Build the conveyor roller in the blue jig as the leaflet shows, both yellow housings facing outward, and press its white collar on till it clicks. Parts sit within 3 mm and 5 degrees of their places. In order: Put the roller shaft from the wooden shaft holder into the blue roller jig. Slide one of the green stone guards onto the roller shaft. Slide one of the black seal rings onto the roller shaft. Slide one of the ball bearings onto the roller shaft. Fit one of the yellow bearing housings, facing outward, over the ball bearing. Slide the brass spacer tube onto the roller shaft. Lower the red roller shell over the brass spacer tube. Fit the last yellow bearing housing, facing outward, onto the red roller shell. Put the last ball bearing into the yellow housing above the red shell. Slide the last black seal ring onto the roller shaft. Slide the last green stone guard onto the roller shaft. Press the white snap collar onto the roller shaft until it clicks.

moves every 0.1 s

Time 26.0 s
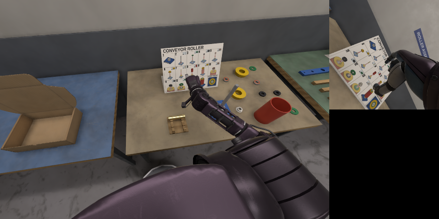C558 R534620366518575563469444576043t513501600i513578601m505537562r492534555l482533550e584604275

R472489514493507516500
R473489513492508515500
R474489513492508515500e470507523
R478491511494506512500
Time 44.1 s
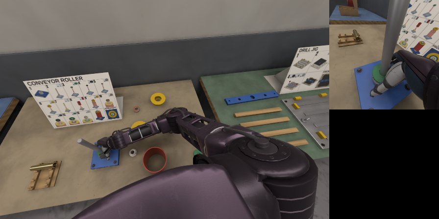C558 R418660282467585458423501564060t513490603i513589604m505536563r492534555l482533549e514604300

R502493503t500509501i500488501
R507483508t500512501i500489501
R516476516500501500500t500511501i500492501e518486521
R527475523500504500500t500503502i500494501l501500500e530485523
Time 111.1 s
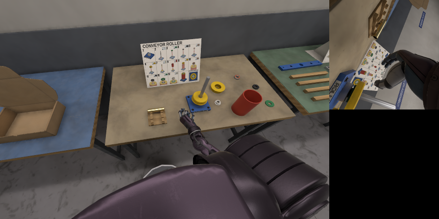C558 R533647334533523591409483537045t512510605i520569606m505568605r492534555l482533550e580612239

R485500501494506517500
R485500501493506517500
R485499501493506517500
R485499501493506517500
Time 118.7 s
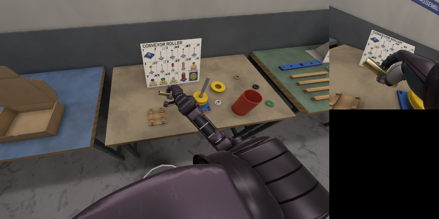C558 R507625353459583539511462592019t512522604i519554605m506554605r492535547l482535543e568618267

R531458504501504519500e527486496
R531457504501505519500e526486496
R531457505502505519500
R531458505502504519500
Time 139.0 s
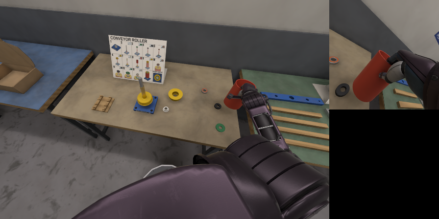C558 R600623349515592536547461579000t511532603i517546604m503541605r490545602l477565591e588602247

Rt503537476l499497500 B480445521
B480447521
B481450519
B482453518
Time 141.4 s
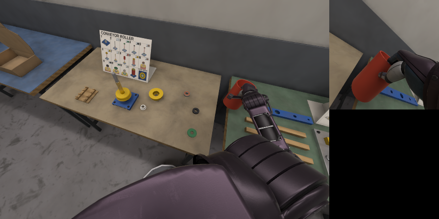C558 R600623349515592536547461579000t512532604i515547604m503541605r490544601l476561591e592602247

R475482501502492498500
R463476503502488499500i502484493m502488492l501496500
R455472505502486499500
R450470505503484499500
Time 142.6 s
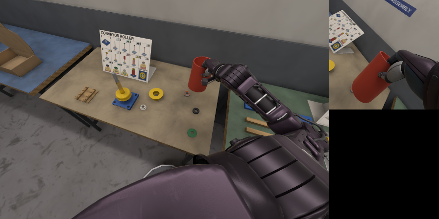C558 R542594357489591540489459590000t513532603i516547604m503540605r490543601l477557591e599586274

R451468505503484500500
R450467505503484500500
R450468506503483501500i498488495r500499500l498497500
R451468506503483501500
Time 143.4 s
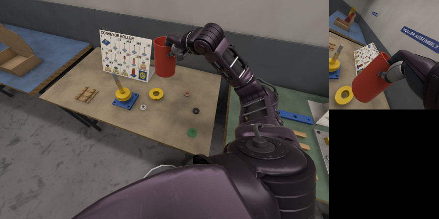C558 R504574363473591532451458576000t514532603i514546603m503540605r490543601l475555592e578581306

R448471505503483502500
R447476504504483502500t500537476i503484493r500499500l499498500
R445482503504483502500
R444490502503482502500
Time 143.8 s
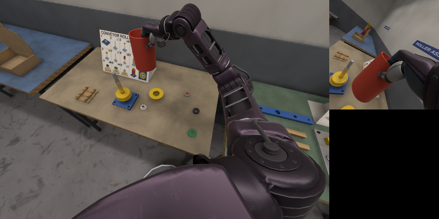C558 R479567366464590524432457559000t514533603i514546603m503540605r490543601l475553592e560578317

R444497501503483502500
R445503500503483502500t499536476i503483492r500498500l500498500
R445505500503483503500
R445507499503483503500
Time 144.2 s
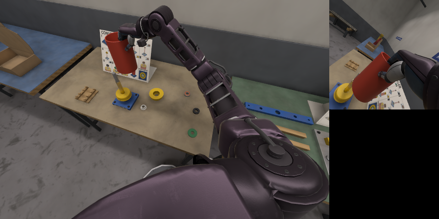C558 R456571368459590515419457541000t514533603i515546603m503540605r489542602l475553592e543576321

R447510499503485503500
R461519498503489503500i502484493r500498499l500497500
R476529498503493503500
R490537498
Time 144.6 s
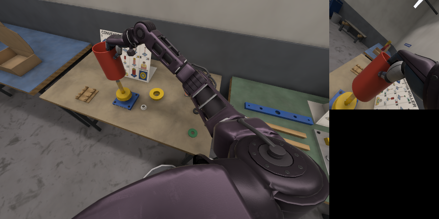C558 R442583368457590510415456528000t514533603i515546604m503540605r489542602l475553592e530578321

R497539497
R500540497t498536476m501490493l500496499
R500541497
R500540497
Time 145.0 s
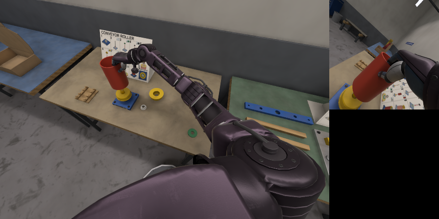C558 R442602368456589510415455528000t514533603i515546604m504540605r489541602l475551592e529587316

R500539497
R500531497t497536476
R500521497
R501508497
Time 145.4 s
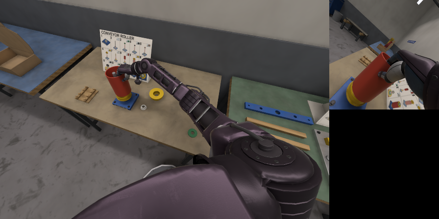C558 R442617368456589510415455528000t514533603i515546604m504540605r489541602l476551592e528593312

hold
hold
hold
hold
R500494497502500503500
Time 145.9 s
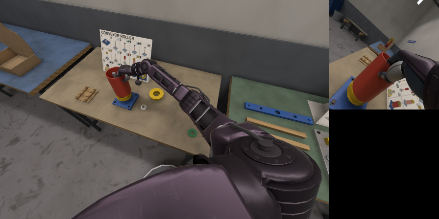C558 R442617368456589510415455528000t514532603i515546604m504540605r489541602l476551592e528594312

hold
R500494497501500503500
R500494498501500503500
hold
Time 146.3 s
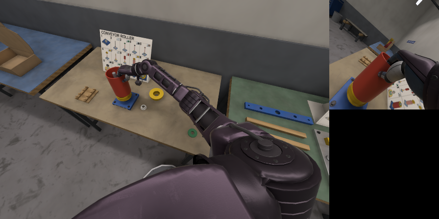C558 R441617368455589509416454528000t514532603i515546604m504540605r489541602l476551592e528594312

R501494497502500503500
R501494497
hold
hold
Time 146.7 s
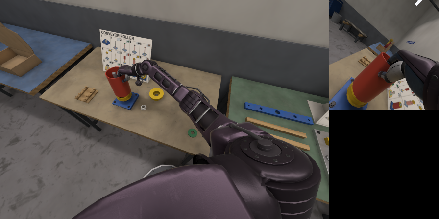C558 R441617368454588509416453528000t514532603i515546604m504540605r489541602l476551592e528594312

R498494495505501501500
R495494491508502501500
R496499491507502502500
R498505494
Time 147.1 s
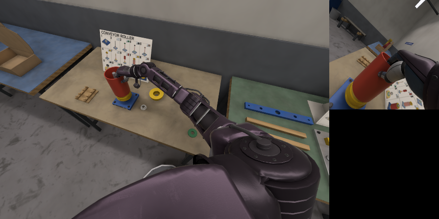C558 R440617367455588515416452527000t514532603i515546604m504540605r489541602l476551592e529596310

R500507497
R501505498502501502500
R501505497t496536477i501483492m500491494
R501506497
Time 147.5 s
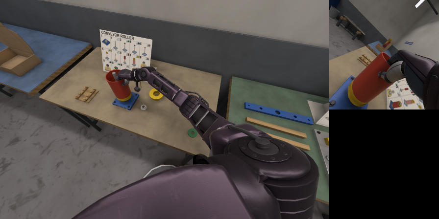C558 R440622367455588516417452528000t514532603i515546604m504540605r489541602l476551592e528598309

R500507497
R500507497t496537476i499486494l499496499
R500503497i499488495r501498499
Ri500486494
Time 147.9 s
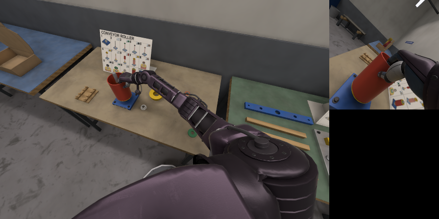C558 R440627367455588517417452528000t514532604i515546604m505540605r489541602l476550591e527599308

Ri501483492
Ri499486494
Rt495539475i496493497m499493496
Ri498490496
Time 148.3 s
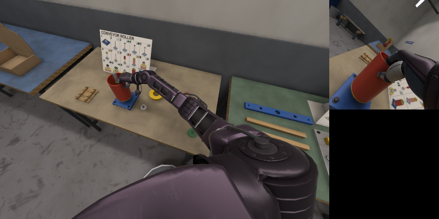C558 R440627367455588517417452528000t516530604i519545604m505539604r490541601l478550591e527599308

R499500498500500500500t497537478i498491496l499498500
Rt497517493i500495498m499496497r500499500l500499500
Rt500499501i501499500m500500499r500501500l500501500
Rt500496500i501501500m500502500r500503500l500502500
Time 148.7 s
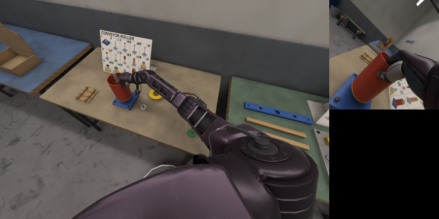C558 R439627367456588516416453528000t517530604i519547604m506540605r490541602l478551591e526598309

Rt499495500i501503500m500504500r500505500l501502500
Rt498490499i501512500m502519502r500514501l500508500
Rt496490499i501514500m500516500r499513501l500506500
Rt497494500i500514500m499512500r500511500l499507500
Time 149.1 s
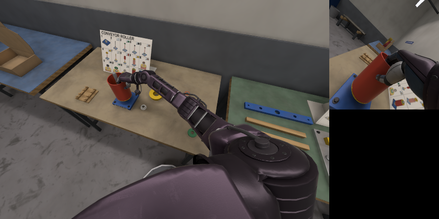C558 R439627367455588516417452528016t516523604i520554605m507550606r490550602l478555591e526599309

Rt498499500i498504500l499503500
Ri498497501m498501501
Rt499502500m498501500r500501500
R500493498
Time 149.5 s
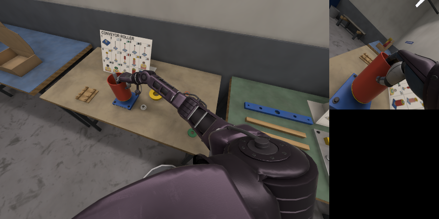C558 R439627367455588517417452528026t513520604i518559605m504557606r490558602l477560591e526599309

R500484498
R500476499
R500471499
R505471497
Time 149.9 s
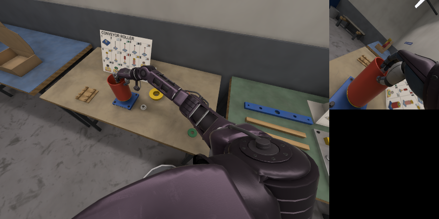C558 R440620367455588517417452528024t512521604i518558606m503558605r490558602l477560591e528597311

R513473493
R516477492
R515484493
R509491495500499500500
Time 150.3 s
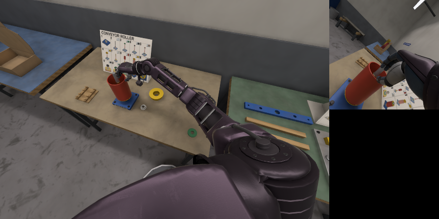C558 R445609365455588517417452528024t512521604i518558606m503558605r490558602l477560591e535596312

hold
hold
hold
hold
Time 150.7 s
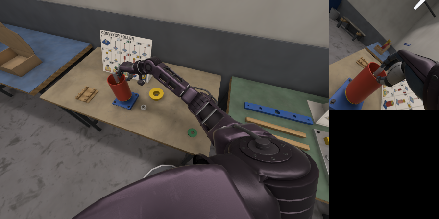C558 R447608364455588516417452527024t512521604i518558606m503558605r490558602l477560591e536596312

hold
hold
R500499498
hold
R500499498
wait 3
Rt500495501i499506501m500495497r500499499
Rt500485502i498517501m501485486r501487492l501493498
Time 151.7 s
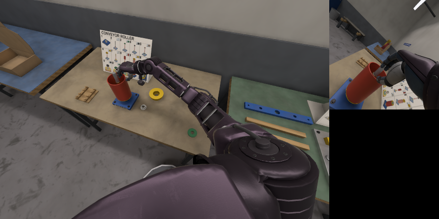C558 R447608364455588516417452527025t512520604i518559606m503557605r490558602l477560591e536596312

Rt500475501i496526500m501479469r501478478l504481489
Rt500474498i495525497m501484466r502478462l506472470
Rt500481497m501493475r501489464l504480464
Ri498506498m501499486r500497476l501492473
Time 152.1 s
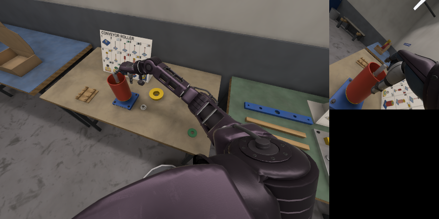C558 R447608364455588516417452527055t512493604i513586605m505536569r491533566l482532565e536596312

Rr500500493l500501486
Rm500500496r500500498
R500501499500501500500t500509501i500491501r501500498l500500497
R504504501498505501500t500512501i500488501
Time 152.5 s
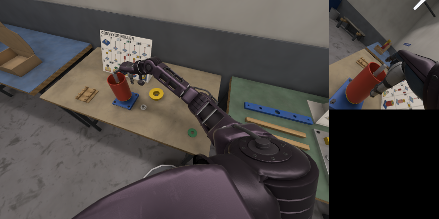C558 R447608364455588517417452528058t512491604i513587605m505536563r491534557l482533551e536596312

R509508504496509503500t500515501i500488501r500500498
R513512506494513504500t500512500i500488500
R515515507493516505500t500506501i500493501
R516516507493517505500t500502500i500499500
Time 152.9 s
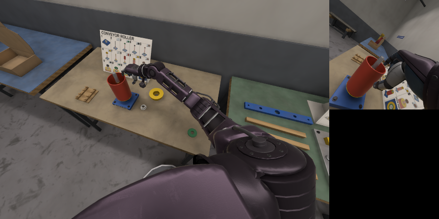C558 R452613367453587517426451546034t512506605i513571606m505536562r492533556l482532550e539601308

R516516508493517506500t500507500i500495500
R516516508493517506500t502525496i502478496m500500498r500501498l501501498
R517517508493518505500t500498500i500500499m500500499r500500499l501500499
R516517508493518505500t500498500i500502500m500501500r500500501
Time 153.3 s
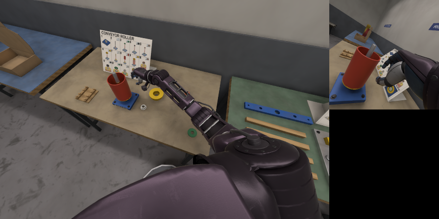C558 R459620371451585520445451567013t513521604i514558604m505536561r492534554l482533549e540608300

R516516508493517505500t499489501i499511501r500500501l500500501
R516516508492517505500m500500501
R516516508492518505500
R516517507492518505500e491510485
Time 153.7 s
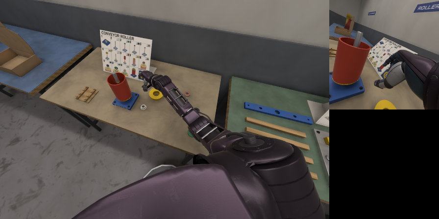C558 R466627375449583523468457584030t512510605i513568605m505537562r492534555l482533550e536613293

R517517508493518505500e497506490
R517516508493517505500e500503494
R516517508493517505500e499503496
R515516508493518505500e498502497
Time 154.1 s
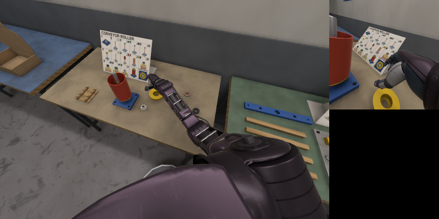C558 R474635379449582527493465594030t512510605i513569605m505536562r492534555l482533550e536615290

R515516508493518505500e498501499
R516516508492518506500e498499500
R516516509492517506500e498498502
R516515509493517505500e498497504
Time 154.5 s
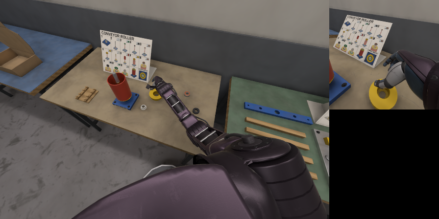C558 R481642383450581531520477595030t512510605i513569605m505536562r492534555l482533550e535615291

R517516508493518505500e499497506
R517516508492518505500e499496507
R516515509492517505500e495496507
R515514509493517505500e489496505
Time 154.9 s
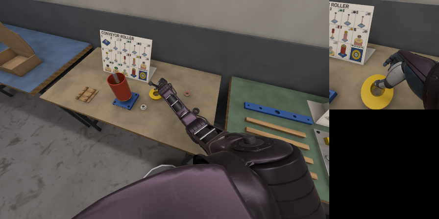C558 R488648387452581534545489589030t512510605i513569605m505536562r492534555l482533550e534614293

R514514507493516505500
R511511505495512504500
R508507503497508502500
R504503501498504501500
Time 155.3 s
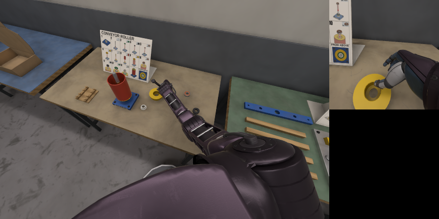C558 R493653390453580537561499579030t512510605i513569605m505536562r492534555l482533550e530612295

hold
hold
hold
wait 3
R496509502
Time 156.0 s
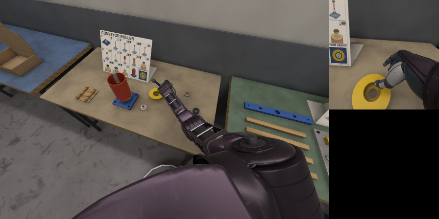C558 R494654390453581536562500579030t512510605i513569605m505536562r492534555l482533550e530612295

R493519504
R493523504500501499500
R496521502
R498518500
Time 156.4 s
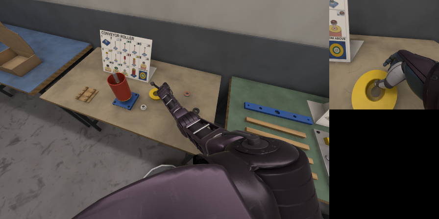C558 R491662392454581537562500578030t512510605i513569605m505536562r492534555l482533550e524609298

R499515499
R499508499
hold
hold
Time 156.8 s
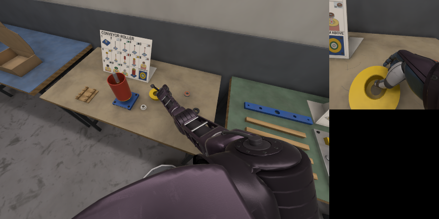C558 R491667392454581537562500578030t512510605i513569605m505536562r492534555l482533550e522607300

Rt500506500i500495500
hold
Rt500506500i500495500
Rt500505500i500495500
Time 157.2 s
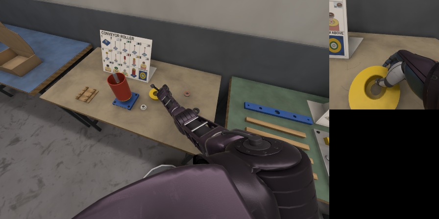C558 R491667392454581537562500578022t513516605i513564605m505536562r492534555l482533550e522607300

Rt500504500i500495500
Rt500505500
Rt500505500i500495500
Rt500505500i500496500
